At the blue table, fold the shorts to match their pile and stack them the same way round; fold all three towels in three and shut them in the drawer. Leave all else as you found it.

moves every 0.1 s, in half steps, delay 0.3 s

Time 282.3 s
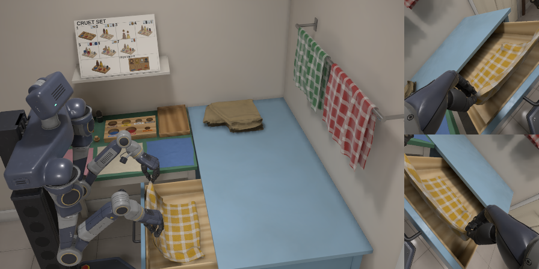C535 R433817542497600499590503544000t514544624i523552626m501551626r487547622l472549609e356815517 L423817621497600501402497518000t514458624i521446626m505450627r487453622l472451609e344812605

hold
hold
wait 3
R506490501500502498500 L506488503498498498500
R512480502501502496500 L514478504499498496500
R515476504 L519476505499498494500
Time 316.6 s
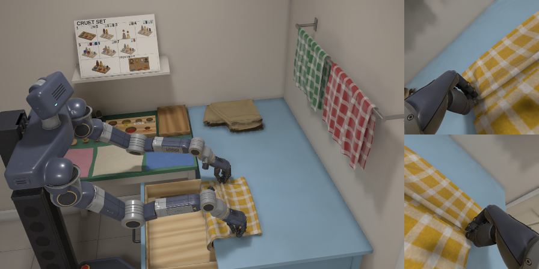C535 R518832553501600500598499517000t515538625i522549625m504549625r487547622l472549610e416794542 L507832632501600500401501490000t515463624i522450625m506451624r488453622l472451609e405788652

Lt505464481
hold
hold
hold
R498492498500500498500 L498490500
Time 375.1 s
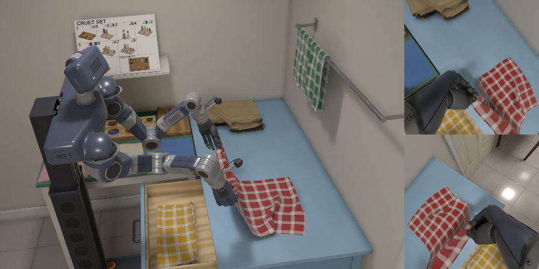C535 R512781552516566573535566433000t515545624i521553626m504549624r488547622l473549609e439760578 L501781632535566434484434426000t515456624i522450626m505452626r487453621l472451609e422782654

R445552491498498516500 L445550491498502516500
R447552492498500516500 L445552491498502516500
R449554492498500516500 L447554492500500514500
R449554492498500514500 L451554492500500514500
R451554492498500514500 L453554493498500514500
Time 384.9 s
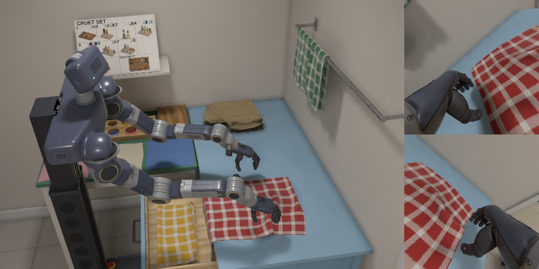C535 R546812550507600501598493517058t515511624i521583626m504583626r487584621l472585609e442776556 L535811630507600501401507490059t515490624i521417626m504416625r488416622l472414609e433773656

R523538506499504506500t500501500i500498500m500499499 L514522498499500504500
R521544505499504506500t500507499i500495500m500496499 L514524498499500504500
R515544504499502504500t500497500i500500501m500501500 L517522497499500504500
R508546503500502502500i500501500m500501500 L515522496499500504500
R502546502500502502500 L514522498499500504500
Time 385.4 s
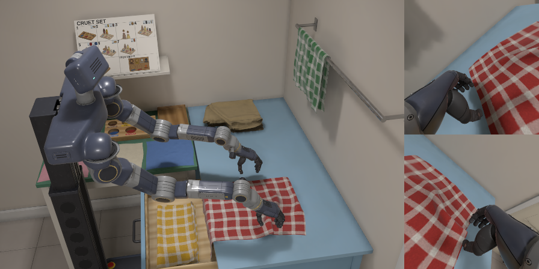C535 R552820551503600500599497515045t515518624i521578625m504578625r487579622l472581609e447773554 L538816630504600500401504490059t515490624i521417626m504416625r488416622l472414609e435772655

R498536500 L510516498
R498524500e506494499 L506510499
R496512497 L502504500500500500500
hold
Rm500500501
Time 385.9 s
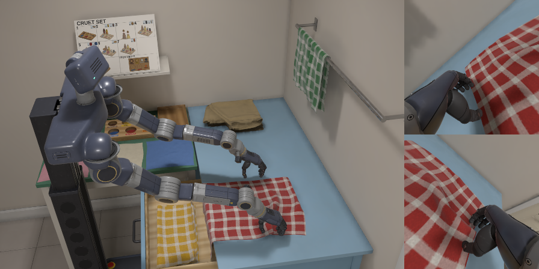C535 R554832552500600500599500514048t515516624i521578625m504578625r487579622l472581609e451771551 L543822629500600500400500490059t515490624i521417626m504416625r488416622l472414609e441768651

Rt500499501
R496504499t500495501i500505501m500505501r500505500l500505500
R498504500t500485500i500515500m500515500r500513500l501511499
R500506500t500473499i500521500m500527499r500520500l501515497
R502506500t500468494i500523497m501533497r501520500l500516494
R502504500t500474492m501529496
R502502500t500490496i500510497m501518496r500507500
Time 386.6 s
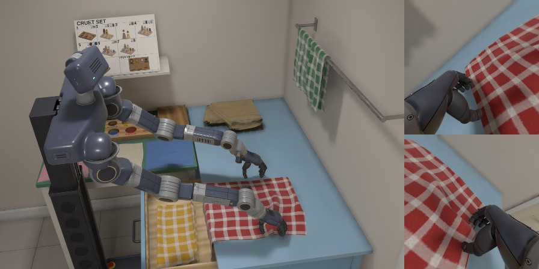C535 R554832552500600500599500514058t515511625i521584626m504583625r487584622l472586609e451771552 L543823629500600500400500490059t515490624i521417626m504416625r488416622l472414609e441768651

R504500501t500504502m500508498r500504500
R504498501t500509504m499492503
R504498501i501500500m499487504
R504498499t500504502i501497501m500487504
R502500500i500496501m500490502
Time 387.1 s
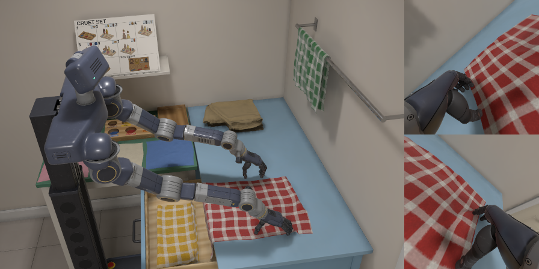C535 R556833552500600500599500514096t515482621i521610622m505621621r488607622l472602603e453769551 L543823629500600500400500490059t515490624i521417626m504416625r488416622l472414609e441768651

R502502500i500497501m500492501
R502502500m500493501
R500502500m500494501
R500502500
R502504500m500496501
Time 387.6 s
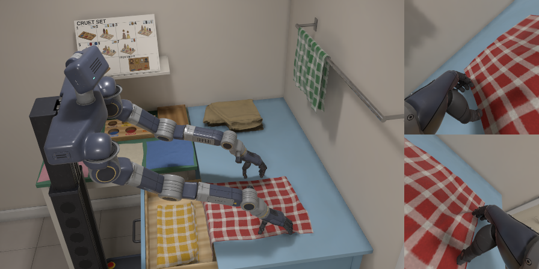C535 R558832552501600500599499514096t515488623i521606624m504607625r488607622l472602603e455767550 L543823629500600500400500490059t515490624i521417626m504416625r488416622l472414609e441768651

R502504500
R500504500m500499501
R500504500m500501501
R502504500m500502501
R502504500m500503501
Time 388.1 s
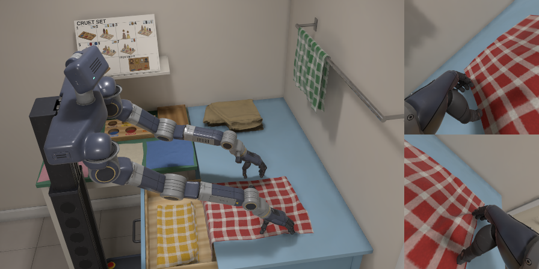C535 R559832553501600500599499514096t515488623i521606624m504602625r488607622l472602603e457766549 L543823629500600500400500490059t515490624i521417626m504416625r488416622l472414609e441768651

Rm499503500
Rm499503500
Rm500503500
hold
Rm500502500
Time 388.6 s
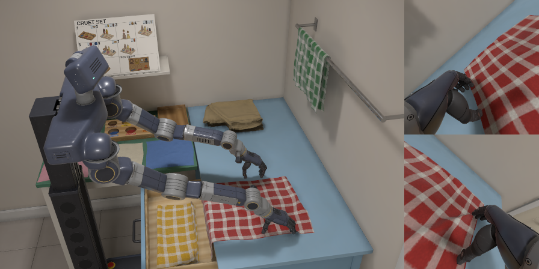C535 R561832553501600500599499514096t515488623i521606624m504604626r488607622l472602603e458765548 L543823629500600500400500490059t515490624i521417626m504416625r488416622l472414609e441768651

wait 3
Rm500501500
hold
R494500501
R494488501
R492472499m501499500
R490464496
R486466498500498500500m500499500 L496498499
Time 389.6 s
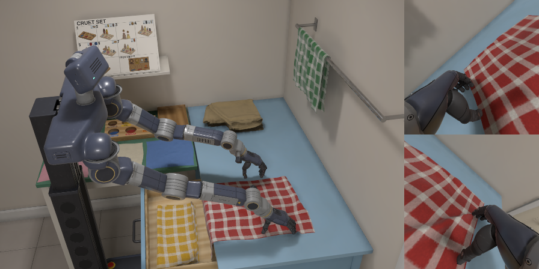C535 R561832553501600500599499514096t515488623i521606624m504608625r488607622l472602603e458765548 L543823629500600500400500490059t515490624i521417626m504416625r488416622l472414609e441768651

R481470495500494500500
R477476494
R485486496
R492494499500498502500
hold
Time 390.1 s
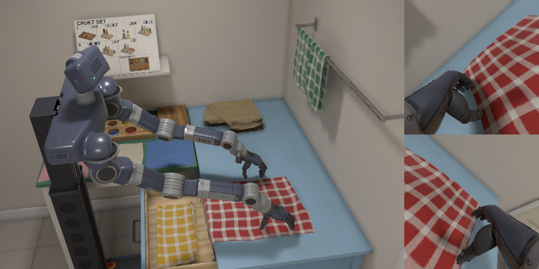C535 R557824552500600500599500516096t515488623i521606624m504607625r488607622l472602603e454768552 L543823629500600500400500490059t515490624i521417626m504416625r488416622l472414609e441768651

hold
hold
hold
hold
R498504498t500504501i500490502m500494500r500495500l500484506 L500502500
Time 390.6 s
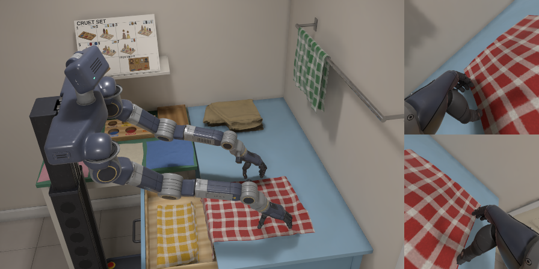C535 R556823552500600500599500517096t515488623i521606624m504607625r488607622l472602603e453768553 L543823629500600500400500490059t515490624i521417626m504416625r488416622l472414609e441768651

R498508498t500511502i500483502m500487500r500488500 L502506500
R496508497t500513501i500485501r500489500 L502508498
R496508499t500512500i500489500m500488500r500489500 L502508498
R496508499t500509500i500496500m500488500r500489500 L502508498
R496508497t500504500i500495500m500494500r500490500 L502508498
R496508497t500504500m500495500r500496500 L504508501
R496508499t500503500r500497500 L504506501
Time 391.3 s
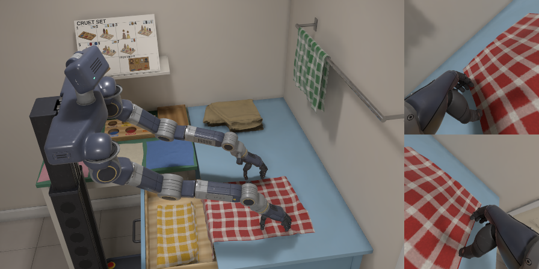C535 R556825551500600500599500517074t515502625i521588626m504593625r488594622l472587609e453768552 L544825629500600500400500490059t515490624i521417626m504416625r488416622l472414609e442767650

R496508499t500503500 L502506498
R496508497t500502500i500498500 L502508498
R496508497t500511499i499494499m500497499 L502508498
R496508497t500503500i500499500m500499500 L502508500
R496506497t500499500i500502500 L502508500
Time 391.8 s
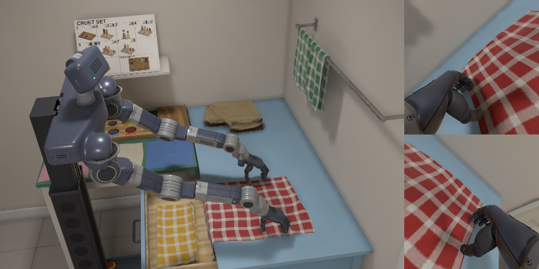C535 R556828551500600500599500517060t515509625i521583626m504584625r488584622l472586609e453769551 L546828629500600500400500490059t515490624i521417626m504416625r488416622l472414609e444766647

R496506497 L502508500
R496508499i500502500 L500508500
R496510499 L498506500
R498508500 L496506499
R498506500 L496506497
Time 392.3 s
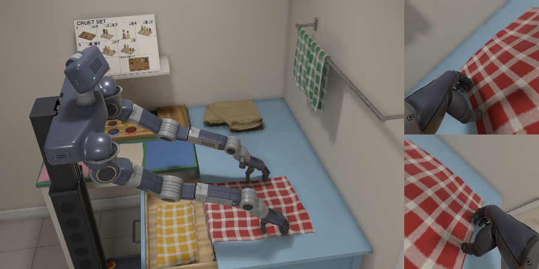C535 R555830551500600500599500517056t515511625i521582625m504583625r488584622l472586609e453769550 L547830629500600500400500490059t515490624i521417626m504416625r488416622l472414609e445765646

R496506499m500501500 L496506499
R496506499
hold
L498504500t500499501
Lm500500501
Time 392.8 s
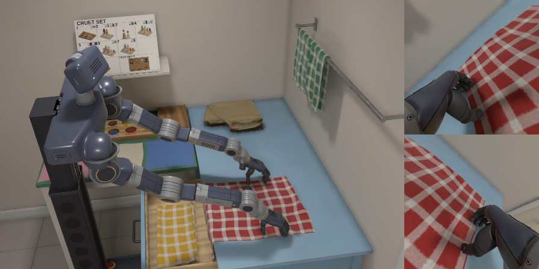C535 R555832551500600500599500517057t515510625i521583625m504582625r488584622l472586609e453769550 L547832629501600500400501490059t515490624i521417626m504416625r488416622l472414609e446765645

Rm500502501 Lm500500501
Rt500504500i500496500m500497501r500496500l500494500 Lt500495500i500504500m500504501r500504500l500505500
Rt500505500i500495500m500495500r500495500 Lt500496500i500505500m500505500r500505500l500506500
Ri500495500r500495500l500494500 Li500505500m500505500r500505500l500506500
Rt500505500i500495500m500495500r500495500l500494500 L494506501t500496500i500505500m500505500r500505500l500506500
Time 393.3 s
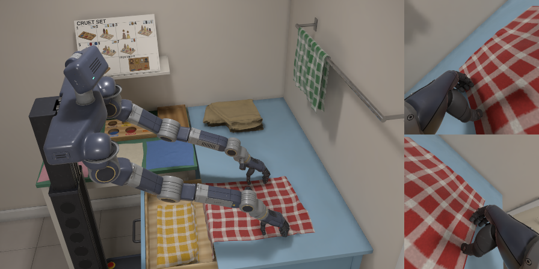C535 R556832551500600500599500517057t515510624i521583625m504582625r488584622l472586609e454769550 L547832629501600500400501490059t515491625i521417626m504417625r488416622l472414609e446764644

Ri500495500m500495500r500495500l500494500 Li500505500m500505500r500505500l500506500
Ri500495500r500495500l500494500 Lt500495500i500505500m500505500r500505500l500506500
Rt500505500i500495500m500495500r500494500l500494500 Lt500495500i500506500m500505500r500505500l500506500
Ri500495500m500496500r500494500l500494500 Lt500495500i500506500m500505500r500506500l501506500
Rt500505500i500495500m500496500r500494500l500494500 Lt500495500i500506500m500505500r500506500l501506500
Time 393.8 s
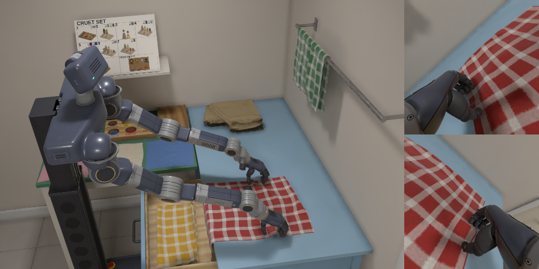C535 R555832551500600500599500517046t515514625i521575625m504575625r488575622l472575609e454769550 L547832629501600500400501490047t515487625i521425626m504425625r488425622l472425609e446764644

Rt500506500i500495500m500496500r500494500l501495500 Lt500494500i500506500m500505500r500506500l500505500
Rt500506500i500495500m500496501r500494500l501495500 Lt501493500i500506500m500505500r500506500l500505500
Rt500507500i500495500m500496501r500494500l500495500 Lt501493499i500506499m500505500r500506500l500505500
Rt500507500i500495500m500495500r500494500l500496500 Lt501493499i500506499m500505500r500506500l500505500
Rt500507500i500495500m500495500r500494500l500496500 Lt500493500i500505500m500505500r500506500l500504500
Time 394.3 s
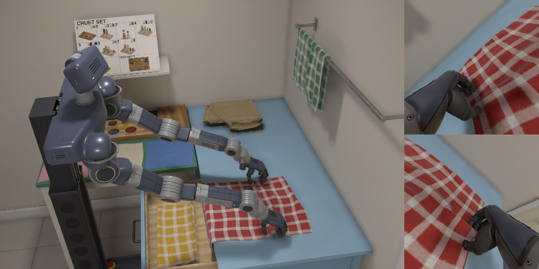C535 R555832551500600500599500517035t515519625i521568625m504569625r488566622l472566609e454769550 L547832629501600500400500490034t514482625i521434626m504432625r488434622l472434609e446764644

Rt500507500i500494500m500495500r500494500l500496500 Li500504500m500504500r500506500l500504500
Rt500508500i500494500m500495500r500494499l500496500 Lt500495500i500504500m500504500r500506500l500505500
Rt500508500i500494500m500495500r500494499l500496500 Lt500493500i500505500m500504500r500506500l500505500
Rt500508499i500494500m500495500r500495500l500496500 Lt500493499i500504500m500504500r500506499l500505500
Rt501509499i500494500m500495500r500496500l500496500 Lt500493500i500505500m500504500r500506499l500505500
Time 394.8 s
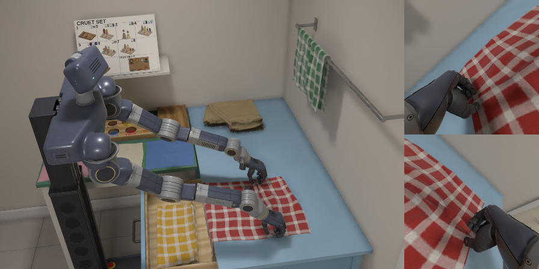C535 R555832551500600500599500517019t515526625i521560626m504561625r488556622l472559609e454769550 L547832629500600500400500490018t515474625i521442625m504440625r488443622l472441609e446764644

Rt501508499i500493499m500495500r500495500l500495500 Lt501494500i500505500m500504500r500505500l500505500
Ri500493499m500495500l500495500 Lt501494500i500505500m500504500l501504500
Rt500505500m500495500l500495500 Lt501493499i500506498m500504500
Rt500506500m500495500 Lt500492499m500505500
Rt500504499m500499499 Lt500497499i499502499m500505500
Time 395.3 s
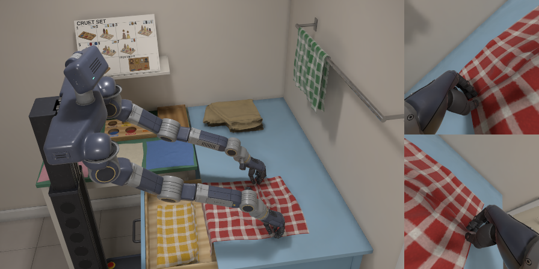C535 R556832551500600500599500517001t515536625i521551626m504553625r488548622l472552609e454769550 L547832629501600500400501490005t515467625i521448626m504446625r488452622l472449609e446764644

Rt502518493i498489495m500495497 Lt500496499i499503499m500503500
Rt504532486i497482492m501491495 Lt502481494i499510496m500503498
Rt505541478i497477488m501488494 Lt504468487i498516493m501506496
Lt506458479i497521489m501509494
Rt505539479
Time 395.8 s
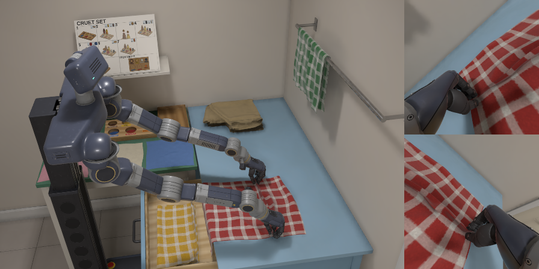C535 R556832551500600500599500517000t515537625i521549625m504550625r488547621l472548609e454769550 L548832629501600500400501490001t514467625i521451625m504451626r488453622l473451609e446764644

hold
Li497523488
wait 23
R496500499 L496498501
R496492499500500498500 L496490501
R496480501501498496500 L496480501500500498500
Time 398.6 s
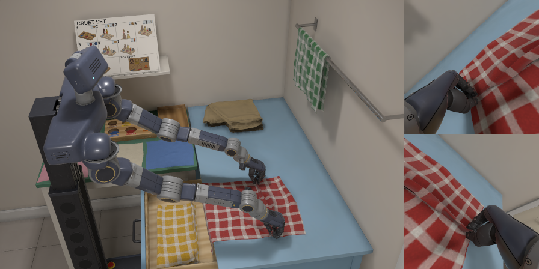C535 R555832551500600500599500517000t515539625i522550625m505550625r488547621l472548609e454769550 L547832629501600500400501490000t515464625i521450625m505449625r488453622l473451609e446764644

R496468499 L494470499501502496500e495500517
R496466499500498498500 L492466499501502496500
R498468500501498496500 L494468499
R498476500 L496476499500502498500
R498484500 L498484500
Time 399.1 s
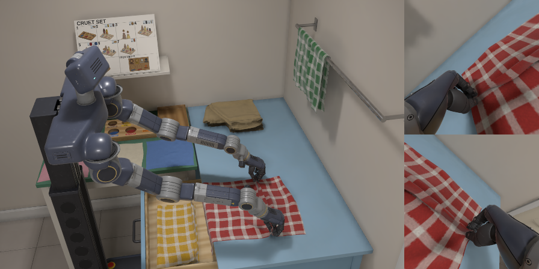C535 R555828550502600500598498518000t515539625i522550626m505550625r488547621l472548609e452770551 L547827629502600500400502491000t515464625i521450625m505449625r488453622l473451609e444765647

R498490500 L496492499
hold
hold
hold
L498498500
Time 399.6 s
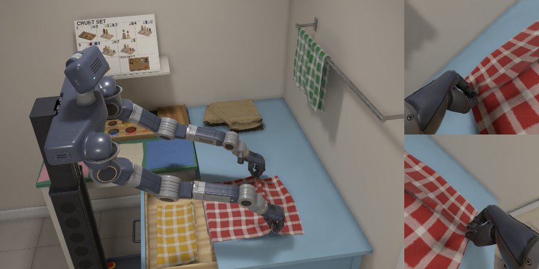C535 R555823551503600500598497519000t515539625i522550626m505550625r488547621l472548609e451770552 L547823629503600500400503492000t515464625i521450625m505449625r488453622l473451609e443766650

R496488499502500498500e501496506 L496488501500500498500
R494470499503498496500e496496512 L494470501501502496500
R490448500501496494500 L490450502501502494500
R488430502501496492500 L486430502501504492500
R485422504502496490500 L481420503501504492500
R482422501501496492500 L479420503499504492500
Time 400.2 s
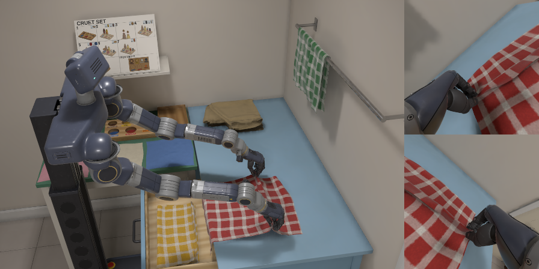C535 R555819551505600501598495520000t515539625i522550626m505550625r488547621l472548609e451770554 L546819629505600500400505493000t515464625i521450625m505449625r488453622l473451609e442767651

R480422501503496492500 L477422503499506492500e488498526
R479422503503496492500 L475422502501506492500e490496527
R475424502501496492500 L471422502501504492500e491498521
R473424502503494492500 L469424503499504492500e489498519
R471424502503494492500 L467424503499504492500e491496519
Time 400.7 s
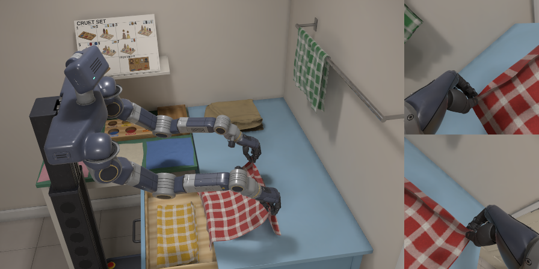C535 R551797551513599503596486523000t515539625i522550625m505550625r488547621l472548609e447771557 L541797630514599500401514497000t515464625i521450625m505449625r488453622l473451609e437768658

R469422501501496492500 L467424501501504492500e495494517
R469422501503496492500 L467422501501504492500e498490516
R471424502503496492500 L469422501499504492500e500486516
R471424502503496492500 L469424501499504492500e503484517
R469424501503496494500 L469424501499504494500
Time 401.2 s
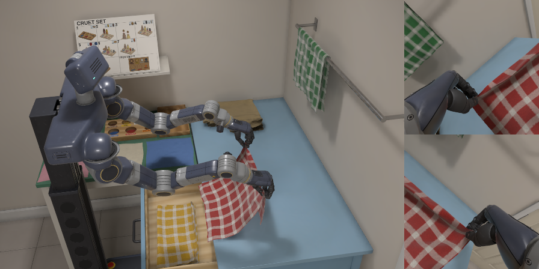C535 R543774553522597506593477527000t515539625i522550625m505550625r488547621l472548609e446770561 L532774631523597500403523501000t515464625i521450625m505449625r488453622l473451609e434767665

R469424501503498494500 L467424501499504494500
R470424499501498494500e516472517 L467424501501504494500
R470424499501496492500e518468517 L467424501501502492500
R468424499503496492500 L467422501499502492500
R465424501503498494500 L467424501499502494500
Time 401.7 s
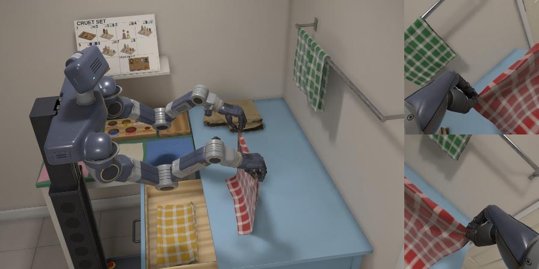C535 R536755553528596509591471529000t515539625i522550625m505550625r488547621l472548609e449766563 L525755632529596498404529504000t515464625i521450625m505449625r488453622l473451609e435764668

R466424499503498494500 L468424499499504494500
R472434498503498494500 L472434500501504494500
R478450499503498496500 L478450501501502496500
R486470500500498498500 L486470498e505482509
L494488497500500498500
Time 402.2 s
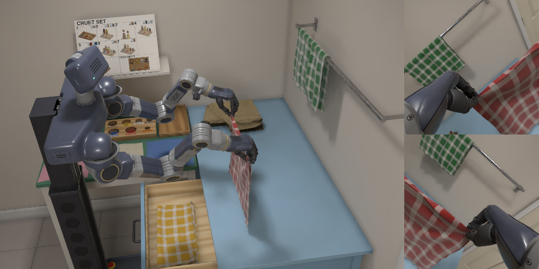C535 R528734554534593512588464531000t515539625i522550625m505550625r488547621l472548609e454757567 L517734632536593497407536506000t515464625i521450625m505449625r488453622l473451609e439756672

R496498497
hold
hold
hold
hold
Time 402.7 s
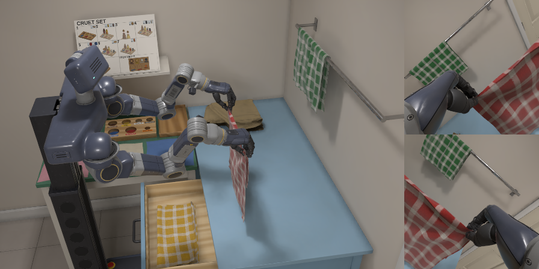C535 R526729554535593512587463532000t515539625i522549625m505550625r488547621l472548609e456753567 L515729632537593497408538507000t515464625i521450625m505449625r488453622l473451609e440752673

L496498497
hold
hold
hold
hold
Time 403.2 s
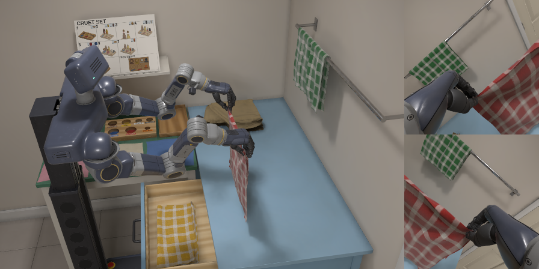C535 R526729554535593512587463532000t515539625i522549625m505550625r488547621l472548609e456753567 L515729632537593497408537507000t515464625i521450625m505449625r488453622l473451609e440752673

hold
B499500500
B492500500
B478500499
B463500499
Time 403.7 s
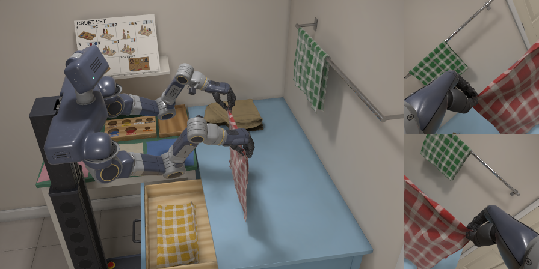C535 R526729554535593512587463532000t515539625i522549625m505550625r488547621l472548609e456753567 L515729632537593497408538507000t515464625i521450625m505449625r488453622l473451609e440752673

B452500499
B446500499
B444501498
B446501498
B454500499
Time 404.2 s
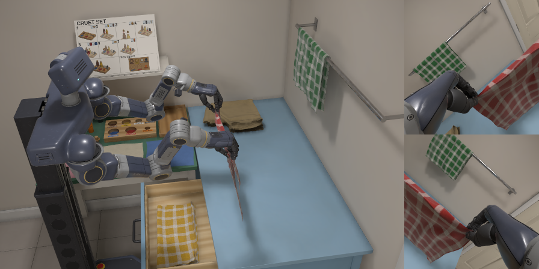C535 R508729551535593512587463531000t515539625i522550625m505550625r488547621l472548609e441753565 L497729629538593497408538507000t515464625i521450626m505449625r488453622l473451609e426752671

B466500500
B480500500
hold
hold
hold
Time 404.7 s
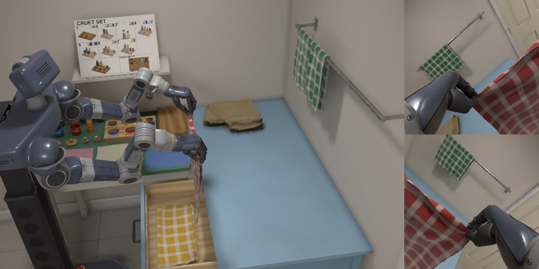C535 R483729547535593512587463531000t515539625i522549625m505550625r488547621l472548609e415753561 L472729625538593497408538507000t515464625i521450626m505449625r488453622l473451609e400752667

hold
hold
hold
hold
hold
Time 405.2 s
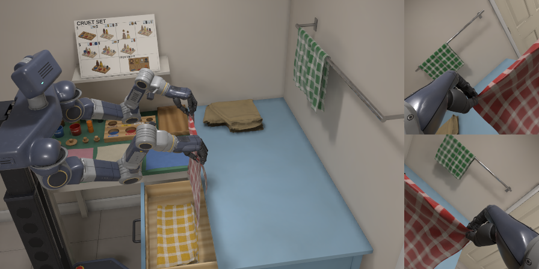C535 R483729547535593512588463531000t515539625i522550625m505550625r488547621l472548609e413753561 L473729625537593497408537507000t515464625i521450626m505449625r488453622l473451609e398752667

hold
hold
hold
hold
hold
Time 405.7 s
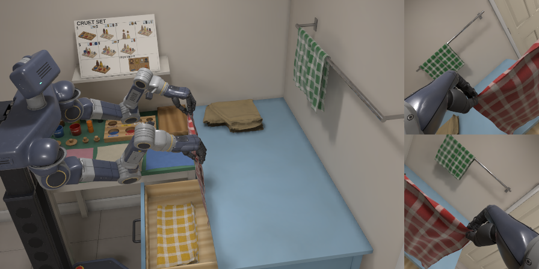C535 R483729547535593512588463531000t515539625i522550625m505550625r488547621l472548609e413753561 L473729625537593497408537507000t515464625i521450626m505449625r488453622l473451609e398752667

hold
hold
hold
hold
hold
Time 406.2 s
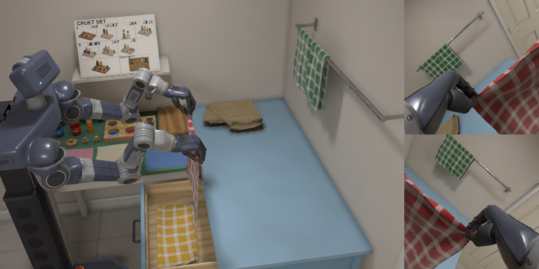C535 R483729547535593512588463531000t515539625i522550625m505550625r488547621l472548609e413753561 L473729625537593497408538507000t515464625i521450626m505449625r488453622l473451609e398752667

hold
hold
hold
hold
hold
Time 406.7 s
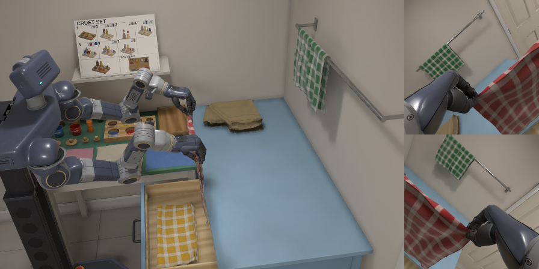C535 R483729547535593512588463531000t515539625i522550625m505550625r488547621l472548609e413753561 L473729625537593497408538507000t515464625i521450626m505449625r488453622l473451609e398752667

hold
hold
hold
hold
hold
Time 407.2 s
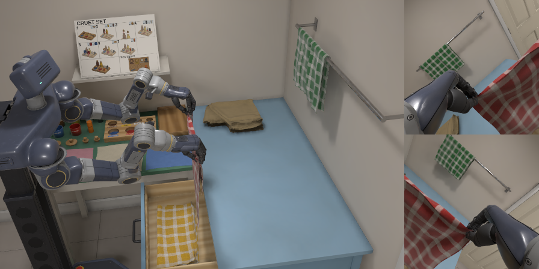C535 R483729547535593512588463531000t515539625i522550625m505550625r488547621l472548609e413753561 L473729625537593497408538507000t515464625i521450626m505449625r488453622l473451609e398752667

hold
hold
hold
hold
hold
